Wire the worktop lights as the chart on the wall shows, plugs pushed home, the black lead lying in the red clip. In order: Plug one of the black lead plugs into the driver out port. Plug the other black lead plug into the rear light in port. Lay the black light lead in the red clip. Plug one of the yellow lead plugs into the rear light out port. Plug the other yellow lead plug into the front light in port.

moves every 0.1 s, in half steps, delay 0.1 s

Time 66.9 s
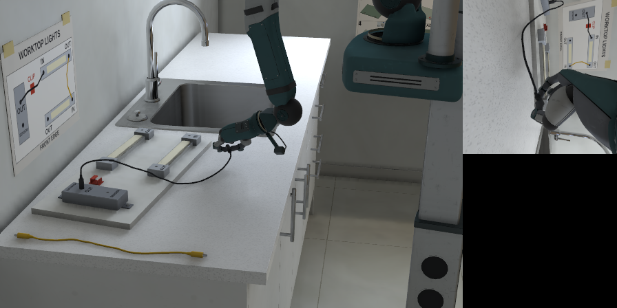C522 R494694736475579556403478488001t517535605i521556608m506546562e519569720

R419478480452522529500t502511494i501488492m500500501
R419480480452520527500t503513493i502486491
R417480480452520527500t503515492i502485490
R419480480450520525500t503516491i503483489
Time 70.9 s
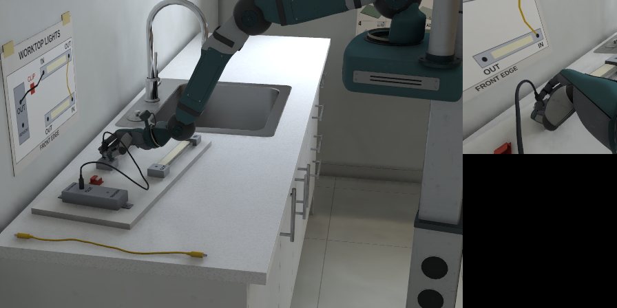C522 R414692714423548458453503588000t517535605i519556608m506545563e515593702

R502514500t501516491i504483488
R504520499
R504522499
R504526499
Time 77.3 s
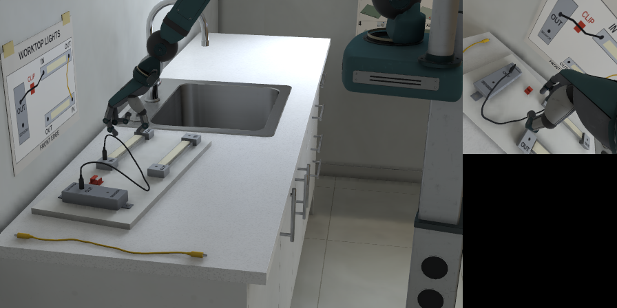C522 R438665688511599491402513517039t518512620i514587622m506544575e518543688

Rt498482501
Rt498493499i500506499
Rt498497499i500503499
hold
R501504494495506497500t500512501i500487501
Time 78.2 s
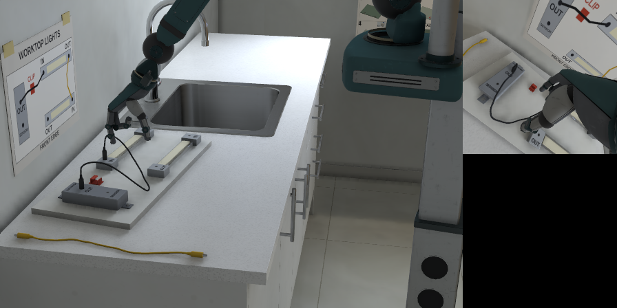C522 R439667684518597481407523528053t516500624i515591625m506544575e517546687

R509542450481550471500t500514500i500488500
R510542452487542474500t500512500i500488500
R509542458492530479500t500510500i500495500
R507534468496520487500t500502500i500495500
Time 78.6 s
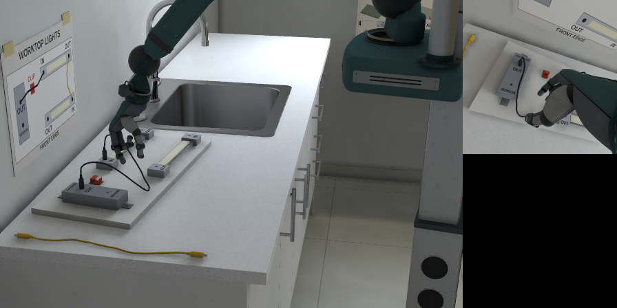C522 R441676673528588461428546552029t515516624i515576625m506544575e514556682

Rt500502500
R502502498t500499500i500498500
Rt500507499i500493499m500500498
R500500500t500502500i500499500m500500499
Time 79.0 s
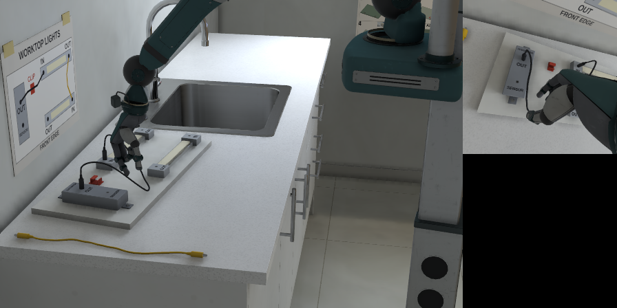C522 R442680668529585456436551557023t515520624i516572626m506544575e513561680

R501508494500498500500t500503499i500496499
R505524485t500503500i500496500m500500501
R509532482500496500500i500496500
R509530482
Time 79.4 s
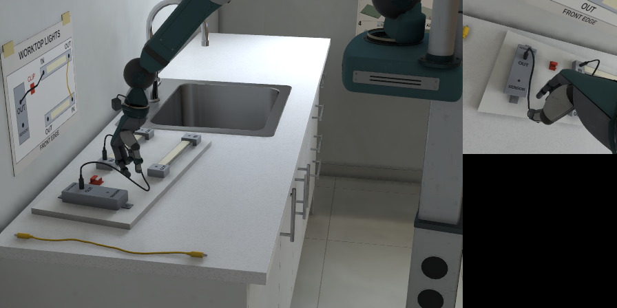C522 R442682667530585457435551556017t516524624i516567625m506544574e512563679

R508522488500498500500t500503500i500496500
hold
Rt500503500i500496500
R500500500t499503500i500496500
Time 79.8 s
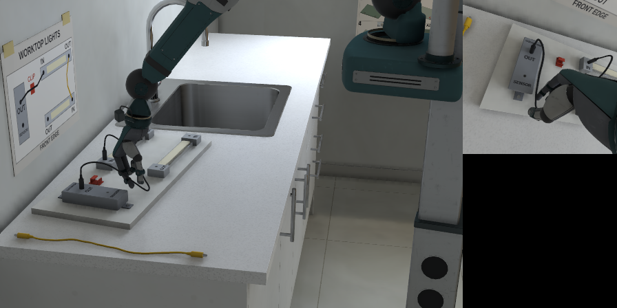C522 R444687664531585457434551555011t516527624i516563625m506544574e512566678

Rt499503500i500496500
Rt499503500i500496500
Rt500503500i500496500
Rt500503500i500496500
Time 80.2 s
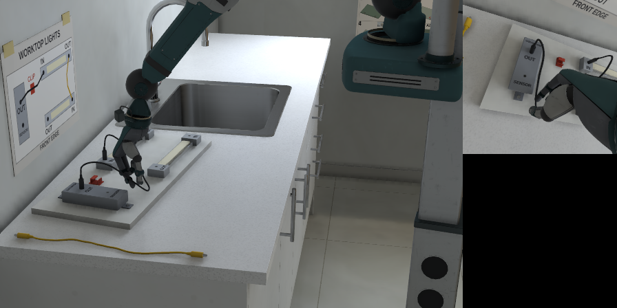C522 R444687664531585457434551555005t515531624i516559625m506544574e512566678

Rt500503500i500495500
Rt500503500i501495500
Rt500503501i501495500
Rt500498500i501495499
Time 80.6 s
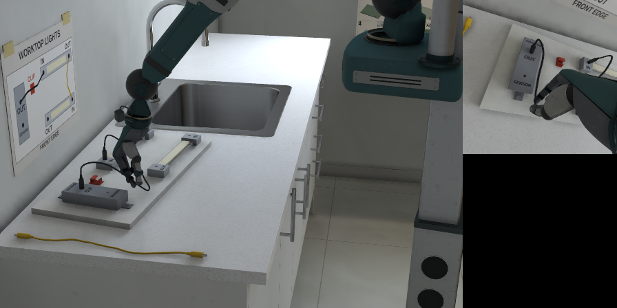C522 R444687664531585457434551555000t515534624i516554626m506544574e512566678

Rt500498500i501494498
Rt500506499m500500499
Rt500511498i501494498m500500497
hold
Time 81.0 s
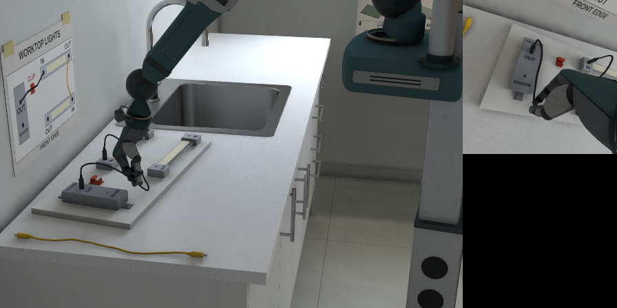C522 R444687664531585457434551555000t516534625i517548625m506544574e512566678

Rt500510498i501493498m500500497
Rm500500497
Rm500500497
R500500502m500500497
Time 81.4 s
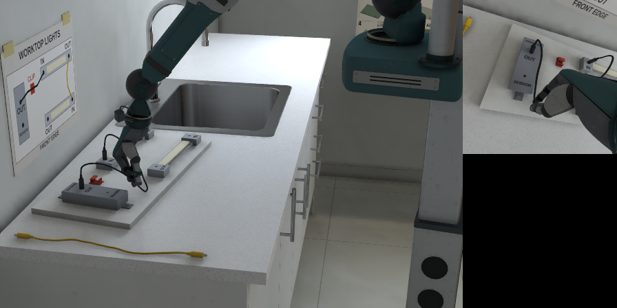C522 R444687664531585457434551555000t515536625i517550625m506544570e512566678

R488496514501492508500m500500497
R475492531503482516500m500500497
R463492545506474523500
R457494552509468529500m500501498
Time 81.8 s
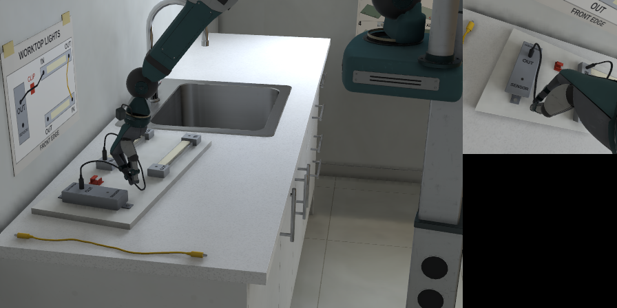C522 R441686667528587460428547551000t516537625i517551625m506544566e512565680

R455494555513468530500
R455494555515468530500
R455496555519468529500
R457498552521470529500
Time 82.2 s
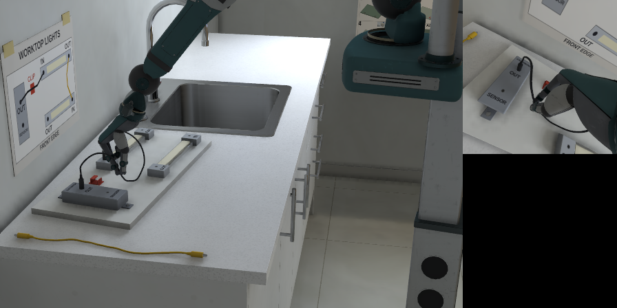C522 R431685680517595475410525535000t516537625i517551626m506545564e512566685

R457504552521476525500
R456514548518482521500
R462526539513490514500
R470530528505496507500
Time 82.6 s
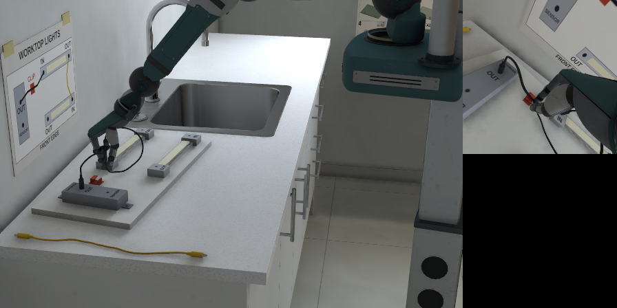C522 R421687691502600491402504518000t516537625i517551626m506545564e511572690

R482522515
R493508507
hold
hold
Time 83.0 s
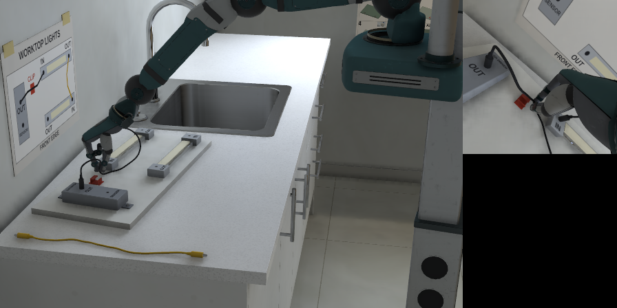C522 R416691695500600494401501517000t516537625i517551626m506545564e511580691

R502504487
R506508475500496500500
R503506469500494500500
R495500470
